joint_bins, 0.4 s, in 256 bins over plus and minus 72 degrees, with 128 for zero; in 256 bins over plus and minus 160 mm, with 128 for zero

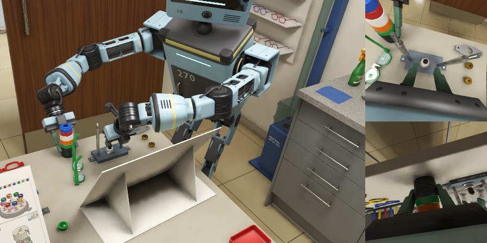R joints 99 35 -79 58 -64 57 -59, 682 -193 32, 24 66 -71, -93 37 3, 52. L joints 115 4 -98 49 126 -73 107, 591 -47 78, -20 -49 -85, -93 36 1, 40. Torso joints 421. Base. Camera 1400 677 888, -74 -41 -54, -55 83 12

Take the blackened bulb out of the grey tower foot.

128 128 128 128 128 128 128 155 128 128 128 127 128 128 128 93 128 128 128 128
